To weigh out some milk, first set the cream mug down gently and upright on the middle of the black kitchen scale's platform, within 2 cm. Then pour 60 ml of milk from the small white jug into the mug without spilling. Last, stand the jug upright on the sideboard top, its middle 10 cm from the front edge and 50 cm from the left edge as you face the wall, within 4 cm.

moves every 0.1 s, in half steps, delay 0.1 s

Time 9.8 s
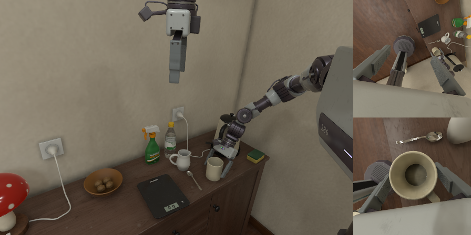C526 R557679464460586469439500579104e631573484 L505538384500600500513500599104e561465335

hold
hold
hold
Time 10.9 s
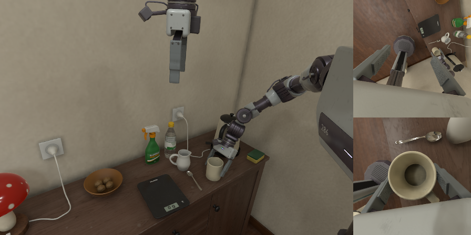C526 R556679464460586469439500579089e631573484 L505538384500600500513500599104e561465335

hold
hold
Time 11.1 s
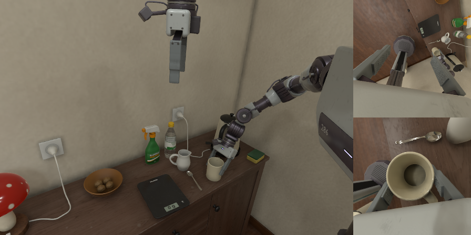C526 R556679464460586469439500579078e631573484 L504538384500600500513500599104e561465335

hold
R502486497
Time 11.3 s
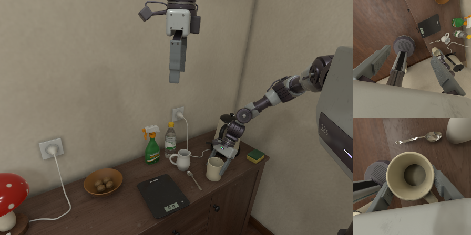C526 R556679464460586469439500579078e631573484 L504538384500600500513500599104e561465335

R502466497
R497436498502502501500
